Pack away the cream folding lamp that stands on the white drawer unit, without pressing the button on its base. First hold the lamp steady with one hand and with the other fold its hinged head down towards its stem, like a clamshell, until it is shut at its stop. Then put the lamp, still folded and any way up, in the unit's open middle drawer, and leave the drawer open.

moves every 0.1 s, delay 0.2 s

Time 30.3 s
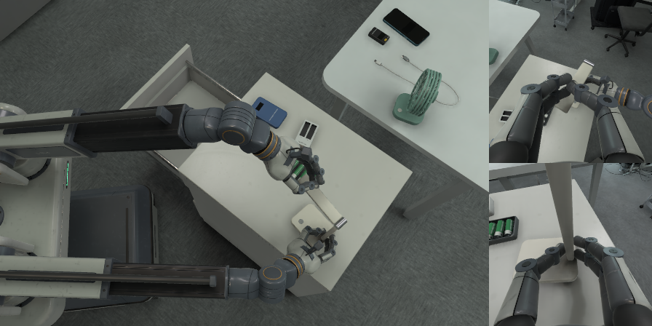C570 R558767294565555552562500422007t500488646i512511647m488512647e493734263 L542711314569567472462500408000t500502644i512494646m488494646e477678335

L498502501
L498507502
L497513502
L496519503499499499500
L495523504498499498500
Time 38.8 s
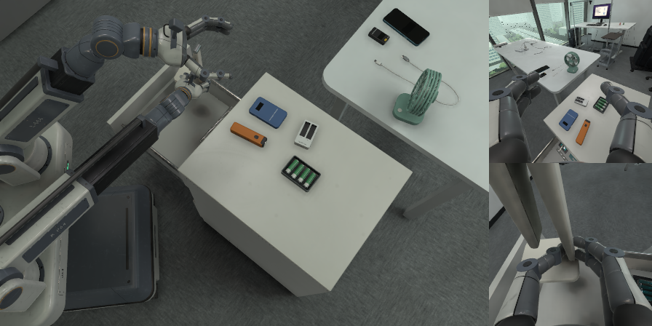C570 R465811445529554579590512459006t500488646i512510646m488512647e433773377 L494682381596528505501514401093t500556645i512446646m488446646e415679373

hold
R499498499
hold
hold
hold
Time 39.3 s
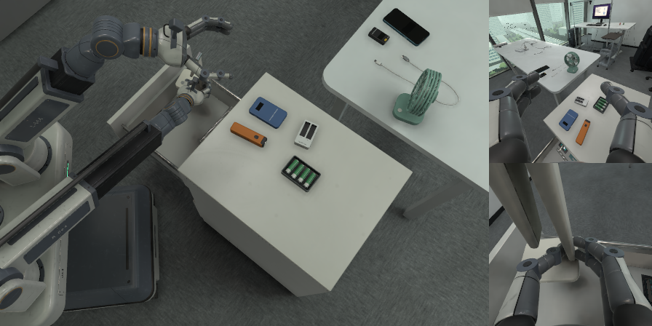C570 R465817445528554580591513460006t500488646i512510646m488512646e434776377 L494682381596528505501514401093t500556645i512446646m488446646e415679373

hold
hold
L499498498
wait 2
L499499499
R499500499 L499501499
R499505499e499506501 L499506499e500508500
R499512499e499513501 L499513499e500515500
R500519500500500501500e500519501 L499520499e500522500
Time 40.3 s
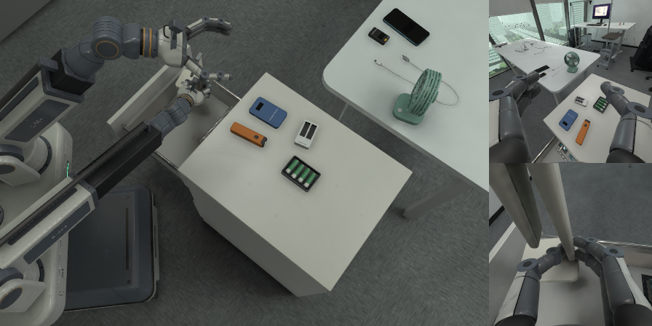C570 R465818445528554580591512460006t500488646i512510646m488512646e434777377 L494684381596528505501514401093t500556645i512446646m488446646e415681372

R500523500e500523501 L499524499e500526500
R500525499e500525500 L499526499e499527499
R499524499500500500500e499525500 L499525499e500526500
R499518499e499520500 L499520499e500522499
R499516499e499519500 L499518499e500520500
